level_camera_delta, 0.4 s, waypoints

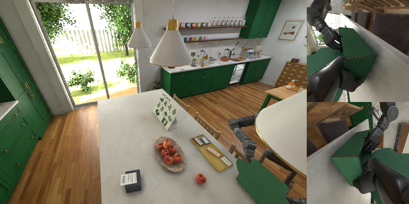R 670 981 536, -61 76 -24, 36 -1 -93, 5, tips 16 35 124, 21 54 125, 3 55 125, -13 56 121, -28 51 108. L 748 1002 334, -67 69 -28, 37 -1 -93, 5, tips 11 -36 123, 21 -56 124, 4 -55 126, -13 -55 121, -27 -57 109. Base. Camera 1042, -1 53 85, 100 1 0

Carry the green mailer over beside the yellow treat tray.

R500512499500500500495t503519493i500492497m501492497r501499500l502499499 L500511499500500500496t503481493i500503499m501510495r501503499 B500500500
